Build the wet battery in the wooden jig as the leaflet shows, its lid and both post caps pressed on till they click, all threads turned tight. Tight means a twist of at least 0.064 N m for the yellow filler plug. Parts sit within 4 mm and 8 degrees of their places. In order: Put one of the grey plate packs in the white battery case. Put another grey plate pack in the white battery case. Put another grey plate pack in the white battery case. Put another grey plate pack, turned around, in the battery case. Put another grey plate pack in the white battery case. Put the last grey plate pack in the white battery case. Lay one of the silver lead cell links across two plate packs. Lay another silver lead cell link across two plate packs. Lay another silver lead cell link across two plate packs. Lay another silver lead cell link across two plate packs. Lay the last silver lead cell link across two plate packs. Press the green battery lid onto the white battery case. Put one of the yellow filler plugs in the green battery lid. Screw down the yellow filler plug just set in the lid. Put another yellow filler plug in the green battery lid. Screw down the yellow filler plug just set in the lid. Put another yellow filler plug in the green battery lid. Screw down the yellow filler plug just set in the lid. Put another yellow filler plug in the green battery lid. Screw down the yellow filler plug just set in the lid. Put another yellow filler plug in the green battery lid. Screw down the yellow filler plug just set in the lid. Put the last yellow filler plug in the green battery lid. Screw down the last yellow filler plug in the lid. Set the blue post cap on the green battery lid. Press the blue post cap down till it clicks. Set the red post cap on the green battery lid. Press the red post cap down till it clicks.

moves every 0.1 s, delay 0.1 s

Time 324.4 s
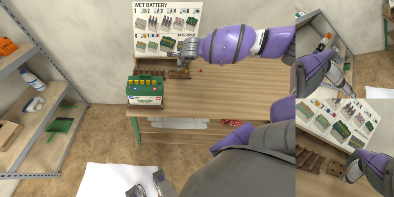C553 R551598383503599512525487596007t515531624i516563625m506544574r490540566e599527308 L381568247500600500546500411096t515512623i521394624m504394625r487393622e403569171 E473553

R534518533504491500500
R533519532504491500500
R532521531504492500500
R525521526503493500500
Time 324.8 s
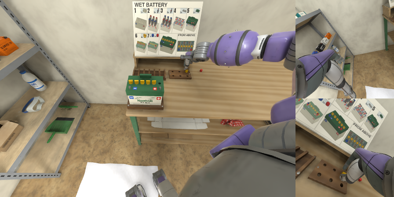C553 R566606397502598518511482598007t515531624i516563625m506544574r490540566e599529307 L381567247500600500546500411096t515512623i521394624m504394625r487393622e403569171 E473553

R518520519502495500500e489513509
R509516511e492512505
R504511504
R500505502
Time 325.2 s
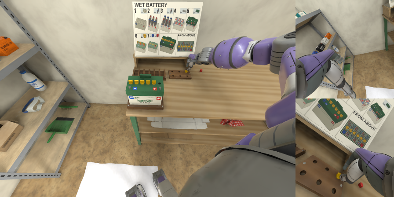C553 R575614405501598520504480598007t515531624i516563625m506544574r490540566e595534311 L381568247500600500546500411096t515512623i521394624m504394625r487393622e403569171 E473553

hold
hold
hold
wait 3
R501505500
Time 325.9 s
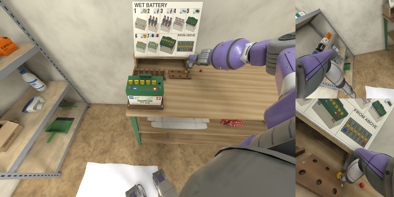C553 R575616406501598521504479598007t515531624i516563625m506544574r490540566e595535311 L381568247500600500546500411096t515512623i521394624m504394625r487393622e403569171 E473553

R501510501500502500500
R501512502
R500511503
hold
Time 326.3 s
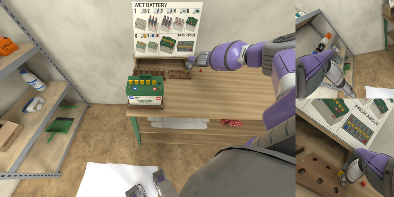C553 R575619406501598520506479598007t515531624i516563625m506544574r490540566e593537312 L381568247500600500546500411096t515512623i521394624m504394625r487393622e403569171 E473553

R500502500
hold
hold
Rt500502500i500499500
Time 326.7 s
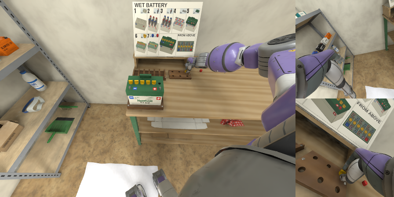C553 R575621406501598521506479598007t515531624i516563625m506544574r490540566e592538313 L381568247500600500546500411096t515512623i521394624m504394625r487393622e403569171 E473553

Rt500504500i500497500
Rt500504500
Rt500504500i500496500
Rt500504500i500496500
Rt500504500
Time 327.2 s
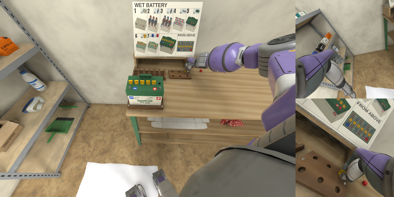C553 R575621406501598521506479598001t515535624i516559625m506544574r490540566e592538313 L381568247500600500546500411096t515512623i521394624m504394625r487393622e403569171 E473553

Rt500504500i500496500
Rt500504500i500496500
Rt500501499i500499499
Rt501506498i501494498m500500499r500500499
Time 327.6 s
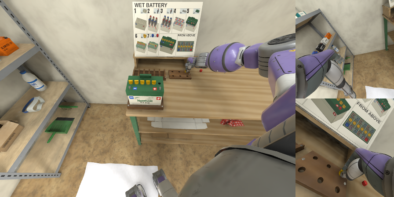C553 R575621406501598521506479598000t515538625i516557626m506544574r490540566e592538313 L381568247500600500546500411096t515512623i521394624m504394625r487393622e403569171 E473553

Rt501510496i502490496m500500497r500500497
Rt501512496i502488496
Rt501513496m500500497r500500497
Rm500500497r500500497
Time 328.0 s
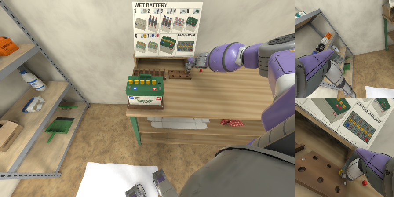C553 R575621406501598521506479598000t515539624i516555625m506544572r490540563e592538313 L381568247500600500546500411096t515512623i521394624m504394625r487393622e403569171 E473553

Rm500500497
Rm500500497r500500497
R500500501
R500496500m500500497r500501497
R499491499500498500500
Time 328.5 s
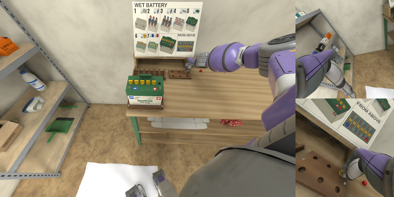C553 R575620406501598520506480598000t515539624i516555625m506544568r490540560e592538313 L381568247500600500546500411096t515512623i521394624m504394625r487393622e403569171 E473553

R495483495500492500500
R492477490500487500500t502512496m500500497r500501498
R490479488499484500500
R490486488498484500500
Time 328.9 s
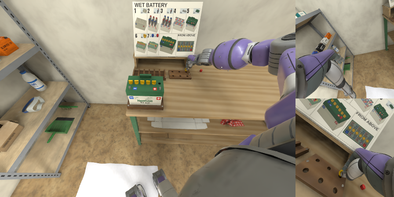C553 R573614404499598521495479598000t515539624i516555625m506544565r490542557e596534310 L381568247500600500546500411096t515512623i521394624m504394625r487393622e403569171 E473553

R489489489498483500500m500501498r500501499
R490490488499483500500e507492494
R490490488499484500500e509500491
R489491486498483499500e510507490
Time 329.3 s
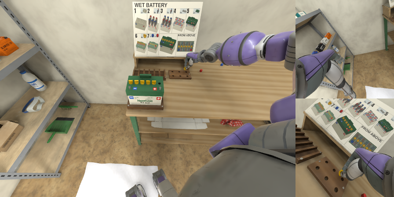C553 R569608399495598518472481594000t515539624i516555625m506545563r490543556e600529307 L381568247500600500546500411096t515512623i521394624m504394625r487393622e403569171 E473553

R487491486499480499500
R487493486499480500500
R486490485499479500500
R481487479498470499500
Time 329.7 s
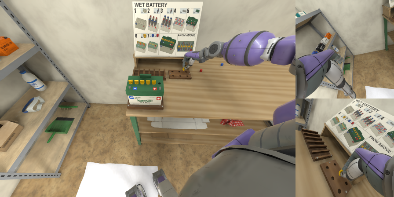C553 R563604394491599515448483584000t515539624i516555625m506545562r490543556e603531303 L381568247500600500546500411096t515512623i521394624m504394625r487393622e403569171 E473553

R476484473498462498500
R473482471499459498500
R472482470499457498500
R472482470498457497500
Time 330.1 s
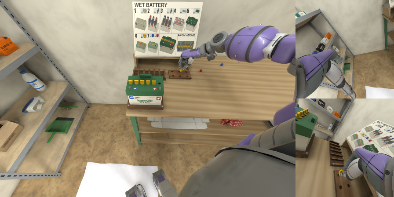C553 R554598383488599507414486549000t515539624i516555625m506545562r490543556e603531304 L381568247500600500546500411096t515512623i521394624m504394625r487393622e403569171 E473553

R472483470499457496500
R472483470499458497500
R472483470500458497500
R472483470500457496500e476492518
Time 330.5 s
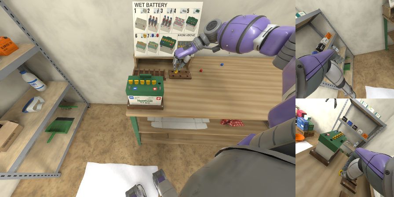C553 R542590370490600500401490489000t515539624i516555625m506545562r490543556e597531310 L381568247500600500546500411096t515512623i521394624m504394625r487393622e403569171 E473553

R472483469501457496500e475490518
R472483470501458497500e474491517
R473485470501459497500e473493517
R475488472502462497500e475493514
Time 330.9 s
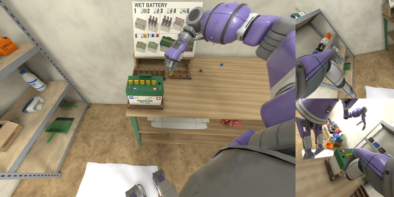C553 R530583357495600497426495433000t515539624i516555625m506545562r490543556e587528317 L381568247500600500546500411096t515512623i521394624m504394625r487393622e403569171 E473553

R478491475502466498500e477492512
R481493480502472499500e480491509
R485499484501478499500e483495507
R488503487501483499500
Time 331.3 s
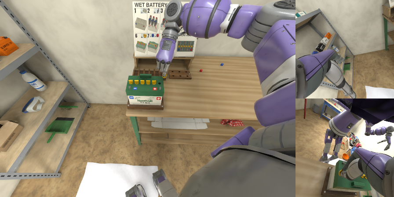C553 R521579346499600499468499405000t515539624i516555625m506545562r490543556e578524322 L381568247500600500546500411096t515512623i521394624m504394625r487393622e403569171 E473553

R492509490500487499500
R495509494500491500500
R497507496500495500500
R499504498
